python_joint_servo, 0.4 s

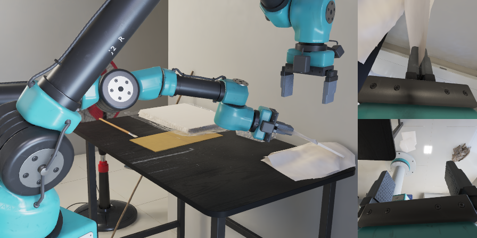R joints 10 25 91 -22 62 5, 597 -476 313, 0 0 -100, -9 -100 0, 94. L joints -27 93 18 59 19 8, 869 -315 135, 61 -75 -25, 16 -19 97, 2. Camera -426 -889 532, 77 59 -26, 61 -79 1
right.servo_j([0.183, 0.441, 1.582, -0.389, 1.088, 0.084])
right.gripper.move(0.094)
left.servo_j([-0.465, 1.626, 0.309, 1.036, 0.335, 0.142])
left.gripper.move(0.002)

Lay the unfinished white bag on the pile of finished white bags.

left.servo_j([-0.476, 1.709, 0.282, 0.701, 0.327, 0.449])
left.gripper.move(0.005)
